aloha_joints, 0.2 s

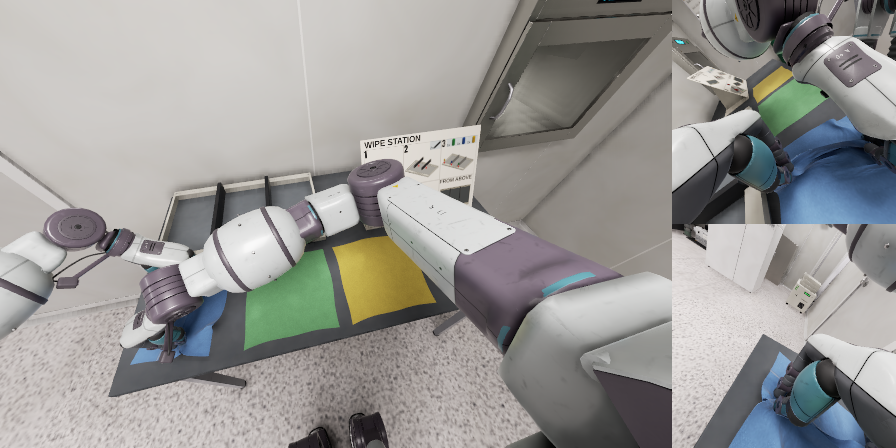R joints 91 3 -102 105 48 -50 30, 407 347 20, 0 0 -100, 12 99 0, 0, tips 22 40 153, 30 57 153, 7 58 153. L joints 57 66 -48 107 103 -69 -70, 557 306 59, 3 -1 -100, 10 99 -1, 0, tips 20 -49 154, 30 -60 154, 5 -61 155. Torso joints 486. Base. Head -15 52. Camera 185 -20 643, 60 -16 -78, -26 -97 0
[0.988, 1.153, -0.833, 1.869, 1.789, -1.202, -1.229, 0.00, 0.020, -0.049, 0.154, 0.030, -0.060, 0.154, 0.005, -0.061, 0.155, 1.585, 0.046, -1.789, 1.826, 0.838, -0.869, 0.526, 0.00, 0.022, 0.040, 0.153, 0.030, 0.057, 0.153, 0.007, 0.058, 0.153, 0.486, 0.000, 0.000, 0.000, -0.260, 0.900]

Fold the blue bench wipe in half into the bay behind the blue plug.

[0.990, 1.152, -0.833, 1.868, 1.789, -1.203, -1.228, 0.00, 0.023, -0.066, 0.148, 0.029, -0.050, 0.150, 0.007, -0.055, 0.152, 1.590, 0.051, -1.780, 1.841, 0.837, -0.875, 0.532, 0.00, 0.023, 0.055, 0.148, 0.029, 0.050, 0.150, 0.007, 0.055, 0.152, 0.486, 0.000, 0.000, 0.000, -0.260, 0.900]
